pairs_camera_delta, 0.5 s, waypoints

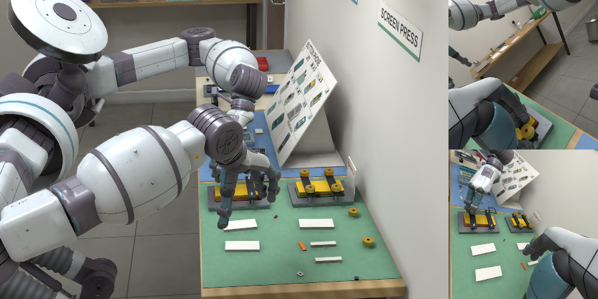R 46 120 1256, 1 89 45, 67 -34 66, 119, tips 21 -14 152, 33 130 154, 9 130 154. L 5 61 1604, 1 92 40, 37 -37 85, 33, tips 21 -31 153, 33 -85 155, 9 -85 154. Camera 838, -2 -89 -45

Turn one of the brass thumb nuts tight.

R: position x=+0 y=+0 z=+0 thumb thumb_x=+0 thumb_y=+0 thumb_z=+0 index index_x=+0 index_y=+0 index_z=+0 middle middle_x=+0 middle_y=+0 middle_z=+0 | L: position x=-1 y=-14 z=-7 rotation rx=+0.7 ry=-10.9 rz=-4.2 grip=-3 thumb thumb_x=+0 thumb_y=-1 thumb_z=+0 index index_x=+1 index_y=+1 index_z=-1 middle middle_x=+0 middle_y=+2 middle_z=+1
